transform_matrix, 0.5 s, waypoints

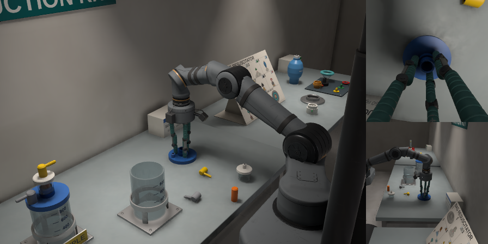R 608 -197 28, -1 0 -100, -84 54 1, 37. Camera -172 782 740, 56 -71 -42, -79 -61 -2
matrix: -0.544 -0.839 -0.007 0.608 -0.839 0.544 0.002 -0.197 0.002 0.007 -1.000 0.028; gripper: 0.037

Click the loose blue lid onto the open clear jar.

matrix: -0.484 -0.858 0.171 0.598 -0.873 0.487 -0.028 -0.167 -0.059 -0.162 -0.985 0.108; gripper: 0.020
